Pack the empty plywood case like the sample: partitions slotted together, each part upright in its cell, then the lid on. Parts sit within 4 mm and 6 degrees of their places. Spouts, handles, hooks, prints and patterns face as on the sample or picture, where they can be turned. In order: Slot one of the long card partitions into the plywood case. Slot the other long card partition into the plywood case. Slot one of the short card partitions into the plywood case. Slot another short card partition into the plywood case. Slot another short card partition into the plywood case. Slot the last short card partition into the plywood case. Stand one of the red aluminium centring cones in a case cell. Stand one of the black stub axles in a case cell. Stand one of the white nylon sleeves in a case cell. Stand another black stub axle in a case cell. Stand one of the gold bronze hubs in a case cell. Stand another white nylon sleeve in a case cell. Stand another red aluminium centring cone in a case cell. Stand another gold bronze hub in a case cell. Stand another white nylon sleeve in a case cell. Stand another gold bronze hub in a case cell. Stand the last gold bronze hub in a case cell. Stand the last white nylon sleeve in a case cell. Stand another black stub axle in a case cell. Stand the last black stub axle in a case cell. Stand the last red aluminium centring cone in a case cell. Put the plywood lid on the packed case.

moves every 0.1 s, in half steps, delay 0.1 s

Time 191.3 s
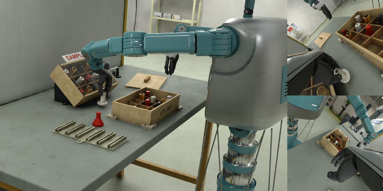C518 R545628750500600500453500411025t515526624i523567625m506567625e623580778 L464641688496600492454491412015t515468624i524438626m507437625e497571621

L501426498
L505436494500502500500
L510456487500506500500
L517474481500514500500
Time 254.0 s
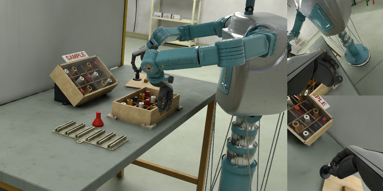C518 R505630755499600500412499547006t515536624i524557625m506558625e563586807 L529633620500600495450496413024t515473624i524434625m506434625e576565579

R546480402501498498500
R546480402e457508430
R546482402e452488426
R546484402e449466423
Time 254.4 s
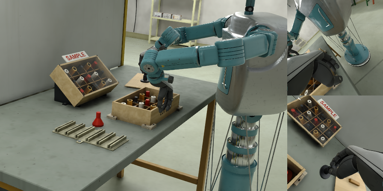C518 R515626733499600501411499546006t515536624i524557625m506558625e554587792 L529633620500600495450496413024t515473624i524434625m506434625e576565579

R546488402e452456415
R546492402e459452410
R543496408e468450409
R538498419e477450420
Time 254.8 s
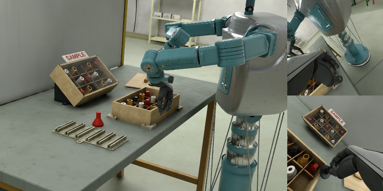C518 R525624712499600501411499546006t515536624i524557625m506558625e544577773 L529633620500600495450496413024t515473624i524434625m506434625e576565579

R529502441e486458437
R519504462e493470457
R508502482e497484477
hold
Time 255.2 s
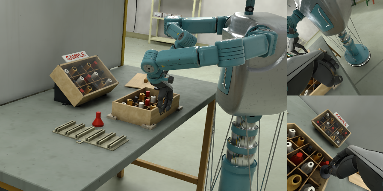C518 R529625703500600501411499546006t515536624i524557625m506558625e542570762 L529633620500600495450496413024t515473624i524434625m506434625e576565578

R500498500
hold
R500500500
R500510500e499492497
R500524500502502501500e499484488
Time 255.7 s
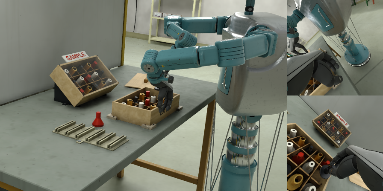C518 R529625703500600501411499546006t515536624i524557625m506558625e542570762 L529633620500600495450496413024t515473624i524434625m506434625e576565578

R500540500e499484487
R500552500500500500500e500500489
R502556501e501516492
R502554501e501526492
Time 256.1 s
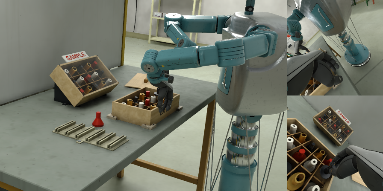C518 R529635703499600502412499547006t515536624i524557625m506558625e542570760 L529633620500600495450496413024t515473624i524434625m506434625e576565579

R500542500e502522495
R500530500
R500518500
R503512499
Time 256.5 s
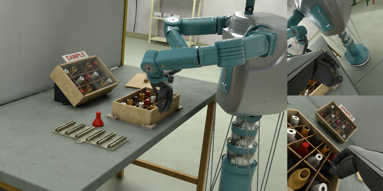C518 R529644703500600502412499547006t515536624i524557625m506558625e543574759 L529633620500600495450496413024t515473624i524434625m506434625e576565579

hold
hold
hold
R497502501t500509498i499496499m500496499
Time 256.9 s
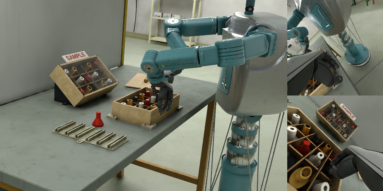C518 R529645703500600501412499547006t515536624i524557625m506558625e543574759 L529633620500600495450496413024t515473624i524434625m506434625e576565579

Rt500499500i500499500m500499500
R500502500i500501500m500501500
Rt500499500i500502500m500502500
Rt500499500i500502500m500503500
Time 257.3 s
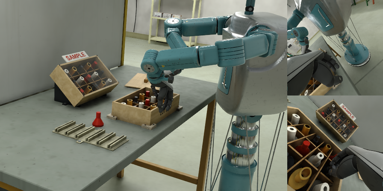C518 R529645703499600501412499547010t515534625i524559626m506559625e543574759 L529633620500600495450496413024t515473624i524434625m506434625e576565579

Rt500498500i500503500m500503500
hold
R499492502 L496500500500498500500
R499478502m500499500 L490500502500492500500
R489466506m500499500 L481502504500484500500
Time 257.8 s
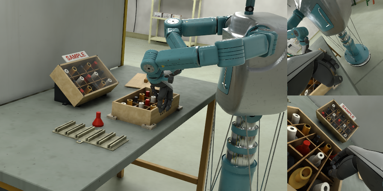C518 R529644703499600501412499547014t514532625i524562626m506562625e543573759 L529633620500600495451496413024t515473624i524434625m506434625e576565579

R472458514 L472502505500476500500
R450460524 L464504506499470502500
R431470533m500501500e500468539 L460504506499466502500
R419478540e502472545 L457504507499464502500
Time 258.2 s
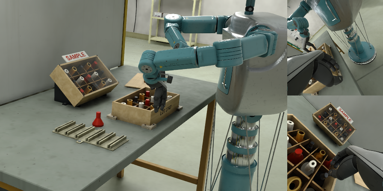C518 R521636707500600501412499547014t514532625i524562626m506561625e542567765 L522634621501600495469495405024t515473624i524434625m506434625e574566580

R415480543498500499500e504480541 L457502509500464500500
R416480541e504484535 L457502507500464500500
R416480541e504488526 L457504507499466502500
R421482539e504490521 L457504507497466501500
